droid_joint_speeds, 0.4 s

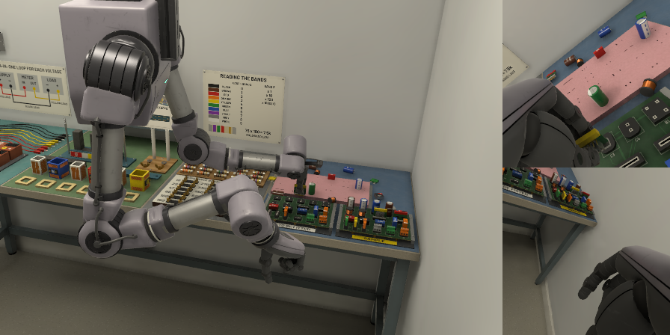R joints -14 2 128 22 -82 -31, 369 -215 156, 1 0 -100, 82 58 0, 27, tips 15 18 124, 23 75 126, 5 43 74, -11 40 66, -27 37 59. L joints 10 1 74 -36 -77 82, 481 380 67, 1 1 -100, -23 -97 -1, 3, tips 14 -38 124, 21 -56 126, 5 -57 125, -12 -43 56, -28 -40 51. Torso joints 608. Base. Camera 277 -1120 844, 2 91 -42, 100 -1 3

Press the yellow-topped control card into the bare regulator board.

[0.00, 0.00, 0.00, 0.00, 0.00, 0.00, 0.72, 0.000, 0.000, 0.000, 0.000, 0.000, 0.000, 0.000, 0.000, 0.000, 0.000, 0.000, 0.000, 0.000, 0.000, 0.000, 0.07, -0.10, -0.25, -0.12, 0.13, 0.15, 1.00, 0.000, 0.000, 0.000, 0.000, 0.000, 0.000, 0.000, 0.000, 0.000, 0.000, 0.000, 0.000, 0.000, 0.000, 0.000, 0.000, 0.000, 0.000, 0.000]
